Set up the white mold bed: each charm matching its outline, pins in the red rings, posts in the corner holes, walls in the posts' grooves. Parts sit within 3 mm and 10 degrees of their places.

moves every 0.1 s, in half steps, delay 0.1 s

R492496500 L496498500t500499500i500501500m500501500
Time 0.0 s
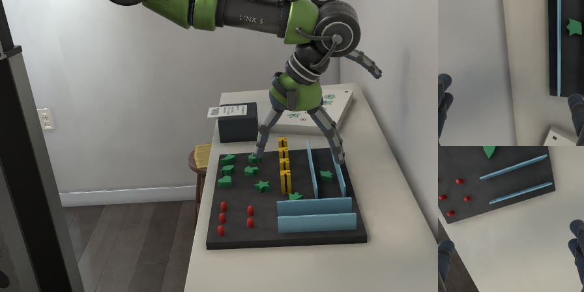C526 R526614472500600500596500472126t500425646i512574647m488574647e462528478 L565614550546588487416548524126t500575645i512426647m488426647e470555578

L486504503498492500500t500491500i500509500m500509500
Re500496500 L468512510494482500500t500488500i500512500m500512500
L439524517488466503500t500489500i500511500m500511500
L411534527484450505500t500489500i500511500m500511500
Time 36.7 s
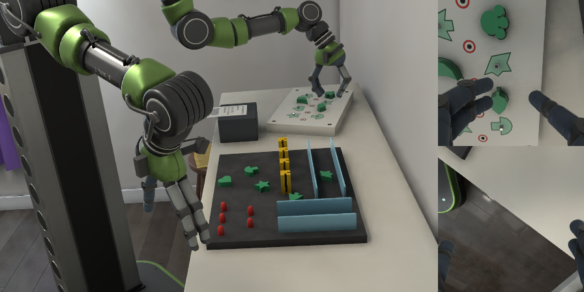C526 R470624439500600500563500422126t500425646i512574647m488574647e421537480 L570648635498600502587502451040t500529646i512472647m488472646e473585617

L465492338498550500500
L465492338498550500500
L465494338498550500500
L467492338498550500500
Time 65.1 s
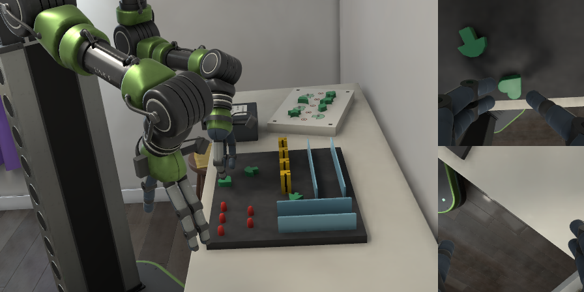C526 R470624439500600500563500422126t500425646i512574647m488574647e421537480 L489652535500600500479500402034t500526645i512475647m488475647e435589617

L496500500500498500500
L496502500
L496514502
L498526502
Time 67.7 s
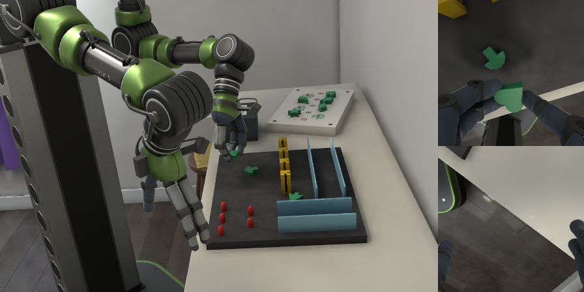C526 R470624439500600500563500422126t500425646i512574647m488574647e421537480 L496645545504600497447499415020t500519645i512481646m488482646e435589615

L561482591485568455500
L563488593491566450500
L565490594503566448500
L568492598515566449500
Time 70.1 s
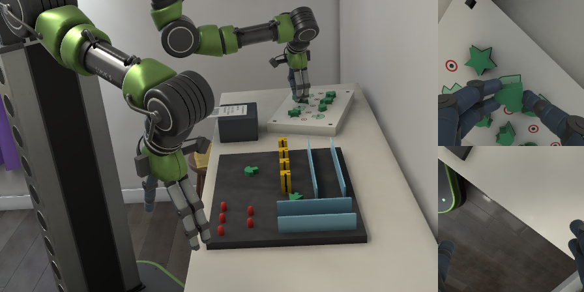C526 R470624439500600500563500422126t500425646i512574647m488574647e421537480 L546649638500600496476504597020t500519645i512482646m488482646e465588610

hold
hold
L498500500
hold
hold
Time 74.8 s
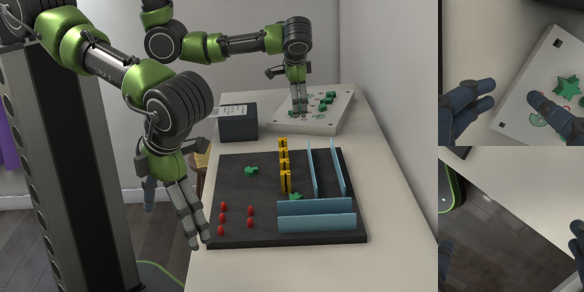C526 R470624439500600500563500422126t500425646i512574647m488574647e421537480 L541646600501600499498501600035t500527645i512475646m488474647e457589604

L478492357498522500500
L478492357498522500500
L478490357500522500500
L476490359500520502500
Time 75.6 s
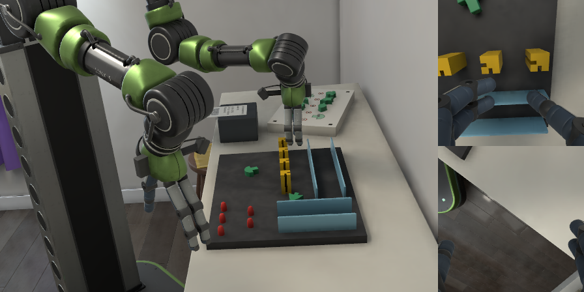C526 R470624439500600500563500422126t500425646i512574647m488574647e421537480 L534644552500600500523500597035t500527645i512475646m488474647e463587591

L476492357500522500500
L478496357500522500500
L478504363500520500500
L481524379498518500500
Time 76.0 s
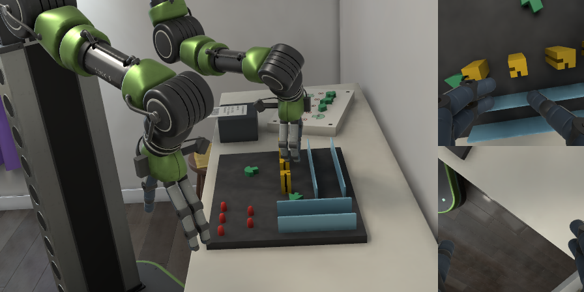C526 R470624439500600500563500422126t500425646i512574647m488574647e421537480 L530643528500600500535499594035t500527645i512475646m488474647e468582578

L483544405498516500500
L489556443
L493554474
L496536494
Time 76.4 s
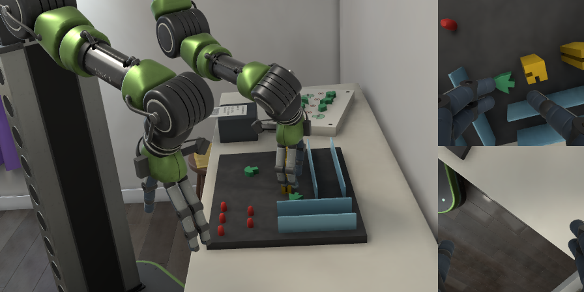C526 R470624439500600500563500422126t500425646i512574647m488574647e421537480 L527649510500600500544500590035t500527645i512475646m488474647e472576565

hold
L498504502500500500500
hold
hold
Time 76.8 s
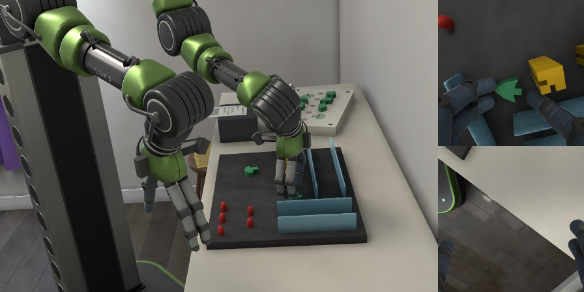C526 R470624439500600500563500422126t500425646i512574647m488574647e421537480 L527654509500600500544500590035t500527645i512475646m488474647e473574563

L500498502
L502498500500498500500
L504502500
L504514500
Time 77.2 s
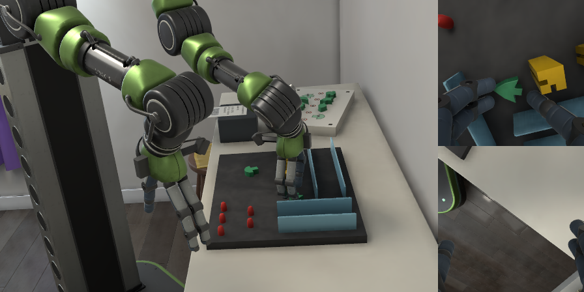C526 R470624439500600500563500422126t500425646i512574647m488574647e421537480 L527654509500600500544500590035t500527645i512475646m488474647e473574563

L500528502500498500500t500496500i500503500m500505500
L498526502t500490500i500510500
L498516502t500493500m500506499
Lt500495500i500504500m500506500
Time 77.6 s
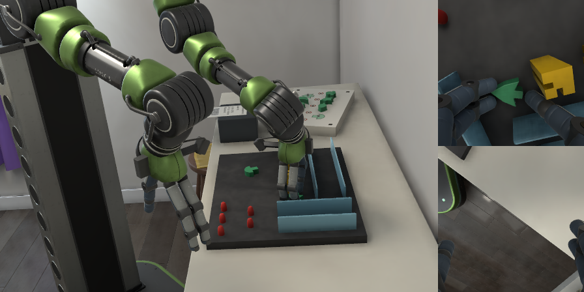C526 R470624439500600500563500422126t500425646i512574647m488574647e421537480 L528658509500600500543500590028t500523645i512478646m488477647e475572561

Lt500497499m500503499
Lt500488495i500507497m500508497
Lt500481492i500514495m500514495
Lt500485494i500511496m500511496
Lt500487496
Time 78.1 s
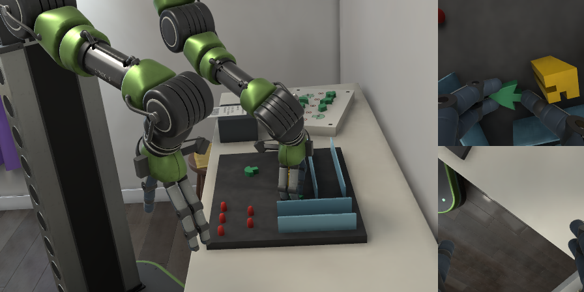C526 R470624439500600500563500422126t500425646i512574647m488574647e421537480 L528659509500600500543500590020t500518644i512481646m488480646e475572561

hold
hold
hold
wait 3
L498480504
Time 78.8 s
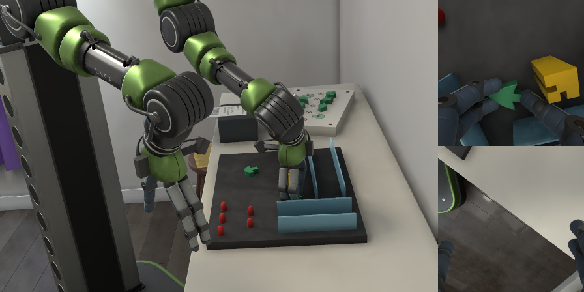C526 R470624439500600500563500422126t500425646i512574647m488574647e421537480 L528659509500600500543500590020t500518645i512482646m488480646e475572561

L498458504
L498428504498498498500
L498412506494494496500
L499422522481480487500t500486494i500511496
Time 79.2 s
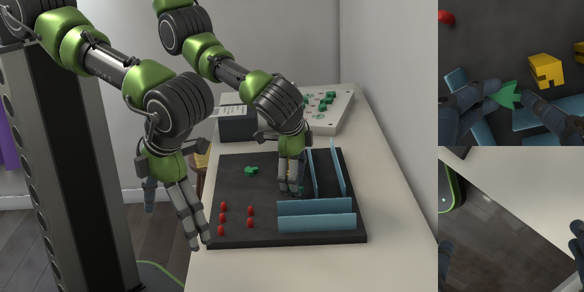C526 R470624439500600500563500422126t500425646i512574647m488574647e421537480 L528651509500600500542500591020t500518645i512482646m488480646e474574563

L502444540469462476500t500484493i500513496m500513496
L505468560460448472500t500482492i500514495m500515495
L506480574456440474500t500482492i500515494
L511490584459434480500t500485494i500514495m500514496
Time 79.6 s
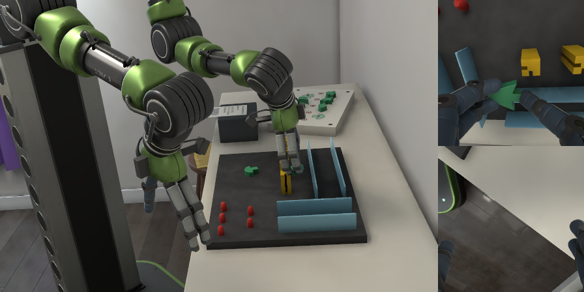C526 R470624439500600500563500422126t500425646i512574647m488574647e421537480 L529642515515598484523513597019t500517644i512481646m488480646e467582576

L511494588461430486500t500489496i500511496m500511497
L513498591466426494500
L513500593468424500500
L515502595472424506500
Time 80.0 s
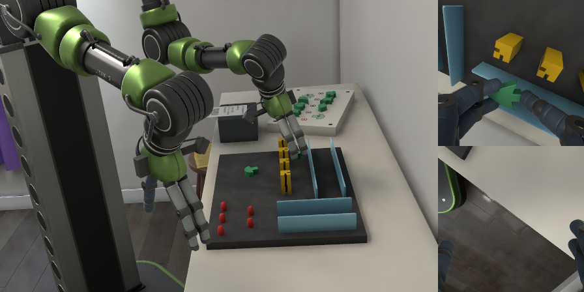C526 R470624439500600500563500422126t500425646i512574647m488574647e421537480 L532641530531591472485534593020t500518644i512481646m488480646e459588591

L515504595474424509500
L515504595475424511500t500487495i500512496m500512496
L515504595475424511500t500488496i500511496m500511496
L515502595475424511500
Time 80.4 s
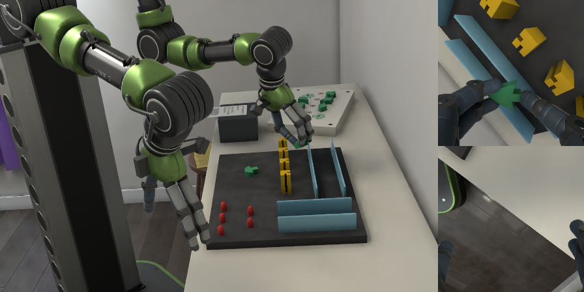C526 R470624439500600500563500422126t500425646i512574647m488574647e421537480 L535642546539588473445545570020t500518644i512481646m488480646e454589599

L515502595477424513500
L515502597477424513500
L515504595477422513500
L515504595477422511500
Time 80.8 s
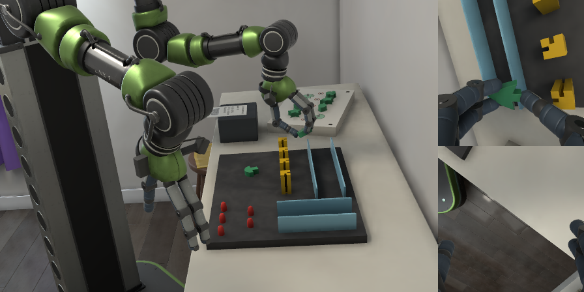C526 R470624439500600500563500422126t500425646i512574647m488574647e421537480 L538643562543588479418547532020t500518645i512481646m488480646e451590604

L515504595477422511500
L515502595479424511500
L515502595479422511500
L515502595479422511500
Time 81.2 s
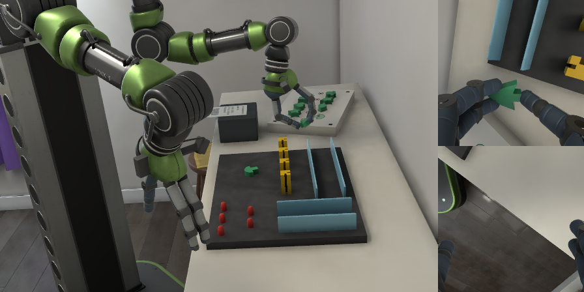C526 R470624439500600500563500422126t500425646i512574647m488574647e421537480 L542644578544589487410542486020t500518645i512481646m488480646e448590606

L515504595479422511500
L517502593479422511500
L517502593481422513500
L517502593481424515500
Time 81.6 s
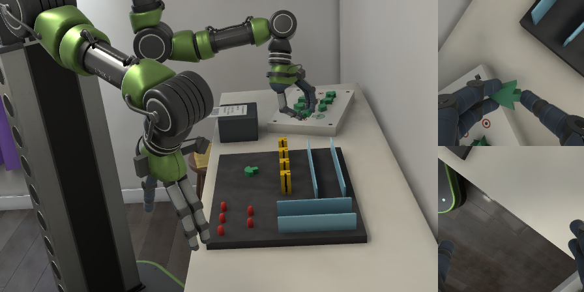C526 R470624439500600500563500422126t500425646i512574647m488574647e421537480 L545644594541591495425532443020t500518645i512481646m488480646e448590607

L517502593481424515500
L517502593481424517500
L517500591483422519500
L517502591483422521500
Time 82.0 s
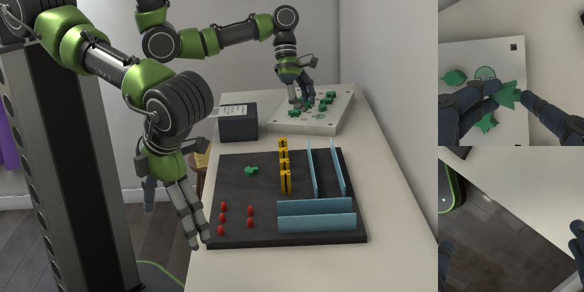C526 R470624439500600500563500422126t500425646i512574647m488574647e421537480 L548645610533595502455517412020t500518645i512481646m488480646e452590608

L517500589485422521500
L517502591485422521500
L517502589487422521500
L517502589487424521500
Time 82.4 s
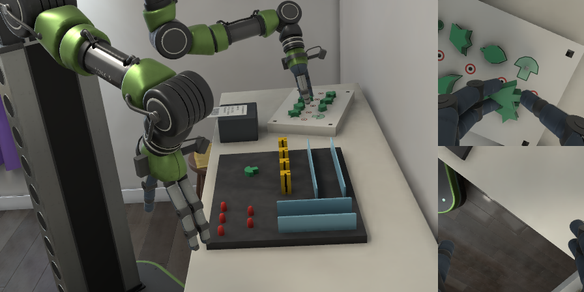C526 R470624439500600500563500422126t500425646i512574647m488574647e421537480 L551646625518598505498505400020t500518645i512481646m488480646e459589612

L517502589489424521500
L517502591489422519500
L517502591491422517500
L515504591495420512500
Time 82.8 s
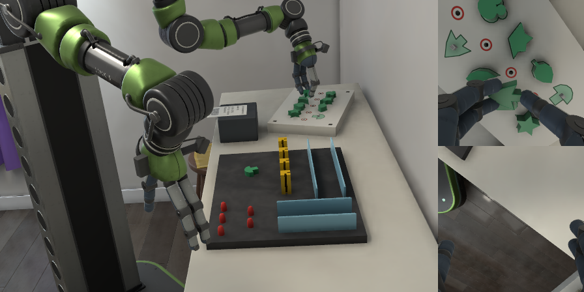C526 R470624439500600500563500422126t500425646i512574647m488574647e421537480 L555647641504600503542501409020t500518645i512481646m488480646e466587617

L515508591496420508500t500486494i500513495m500512496
L513514587498422504500t500487495i500512496m500511496
L513518581500426500500t500485494i500513495m500513496
L509524562502440500500t500483493i500515494m500515495
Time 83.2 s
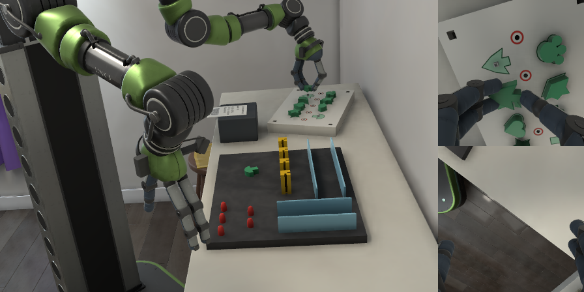C526 R470624439500600500563500422126t500425646i512574647m488574647e421537480 L558649656498600500578502437020t500518644i512482646m488480646e470585622

L504526540502456500500t500482493i500516494
L501518520502476498500
Lt500488495i500511496m500511496
L498502502t500489496m500510497
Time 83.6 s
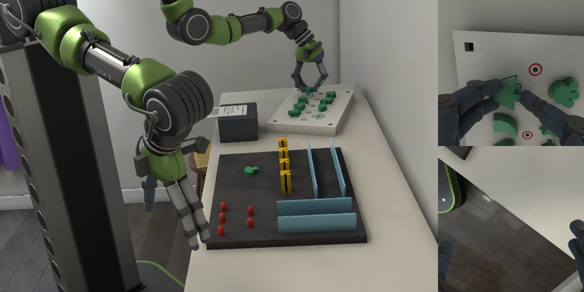C526 R470624439500600500563500422126t500425646i512574647m488574647e421537480 L559653662498600500591502458019t500518644i512482646m488480646e471585624

hold
L498498500500500500500
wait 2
L498498498
L496500496502498502500
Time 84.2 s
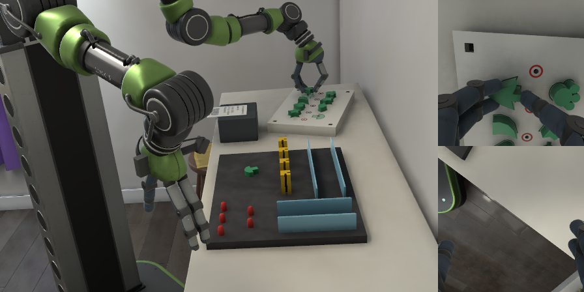C526 R470624439500600500563500422126t500425646i512574647m488574647e421537480 L559653662498600501591502459020t500518644i512482646m488480646e471585624

L496502496
L496506496502498502500
L496508498
L496510500
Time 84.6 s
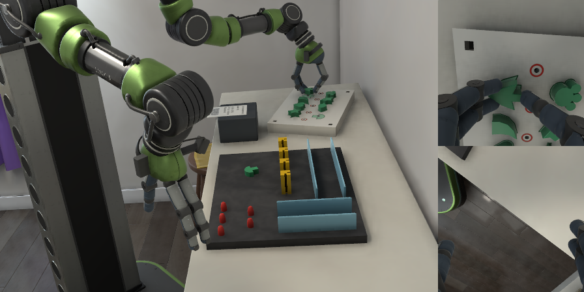C526 R470624439500600500563500422126t500425646i512574647m488574647e421537480 L559654662497600501591503460020t500518644i512482646m488480646e471585624

L498510502
L498510502
L498508500
hold
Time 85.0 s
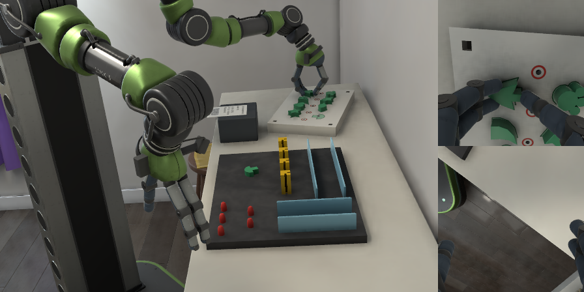C526 R470624439500600500563500422126t500425646i512574647m488574647e421537480 L559655662497600502591503460020t500518644i512482646m488480646e471585624

Lt500487495m500512496
Lt500485494i500513495m500513495
Lt500483493i500515494m500515494
Li500516494
Lt500487495i500512496m500512496
Lt500496499i500504499m500504499
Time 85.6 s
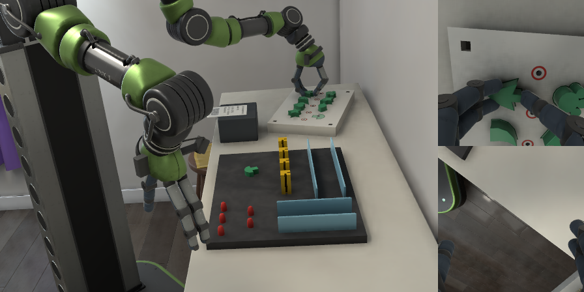C526 R470624439500600500563500422126t500425646i512574647m488574647e421537480 L559656662497600502591503460019t500518644i512482646m488481646e471585624

Lt500501500i500499500m500499500
L496500500t500502500i500498500m500498500
L496498500t500503500i500497500m500497500
Lt500503500i500497500m500497500
L498494500
L496476498t500502500i500498500m500498500
L493456490500504500500t500504500i500498500m500498500
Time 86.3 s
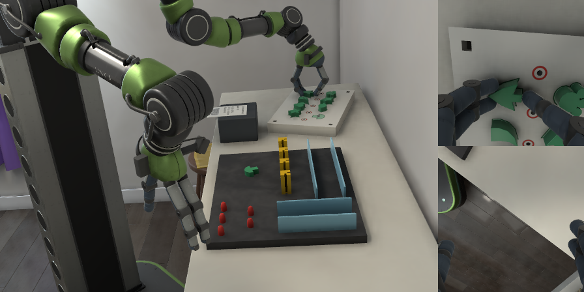C526 R470624439500600500563500422126t500425646i512574647m488574647e421537480 L559656662497600502591503460028t500522644i512478646m488476646e471585624

L480440463500508500500i500497500
L466434432500512500500t500504501
L452446401500514498500
L445460383500516498500
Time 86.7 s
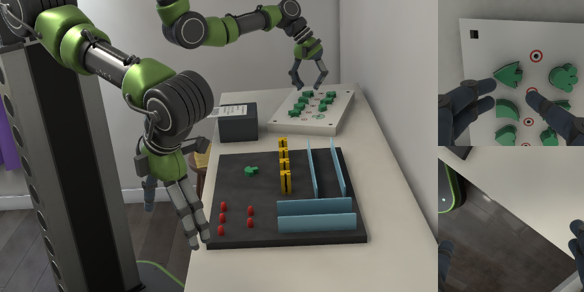C526 R470624439500600500563500422126t500425646i512574647m488574647e421537480 L557649659497600502590503457033t500525644i512475646m488475646e467586620

L439478373498516500500
L437488371498518500500m500499500
L439494371498518500500
L439494371498518500500
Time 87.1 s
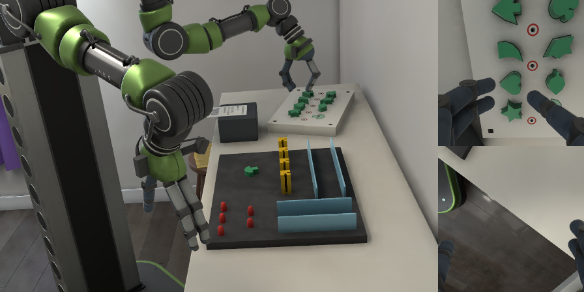C526 R470624439500600500563500422126t500425646i512574647m488574647e421537480 L547643636498600502585503448036t500527645i512474646m488474646e453590611

L439494369498516500500
L437494369498516498500
L437496369498518498500
L439496371496518498500
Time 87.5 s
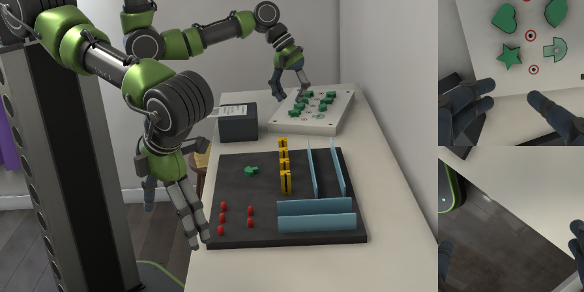C526 R470624439500600500563500422126t500425646i512574647m488574647e421537480 L537642614498600502580503440036t500527645i512474646m488474646e439590606

L439496371496518500500
L439496371498516500500
L439496371498516500500
L439496371498516500500
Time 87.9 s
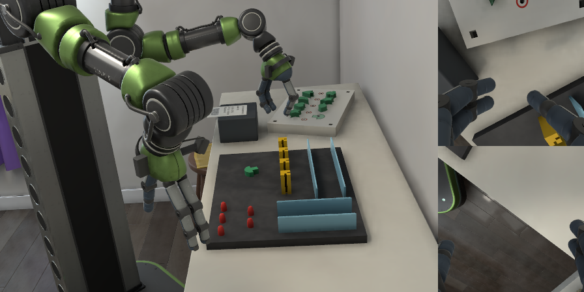C526 R470624439500600500563500422126t500425646i512574647m488574647e421537480 L528641595499600502574502433036t500527645i512474646m488474646e428589608

L439496371496518500500
L439498371496518500500
L439504371496518498500
L441514373498516498500
